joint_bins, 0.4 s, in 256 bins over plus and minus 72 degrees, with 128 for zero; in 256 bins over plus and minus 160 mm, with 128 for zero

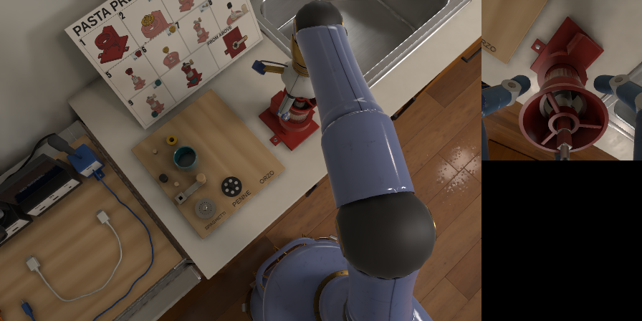R joints -6 20 -34 93 11 69 45, 481 -169 1059, 0 -2 -100, 24 -97 2, 78, tips 0 -46 146, 40 24 146, -42 24 146. Torso joints 523. Base. Camera 258 127 1759, 26 -15 -96, -59 -81 -3

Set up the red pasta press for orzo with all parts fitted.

127 125 126 110 126 148 131 145 128 134 128 123 125 128 134 125 128 128 128 128 128
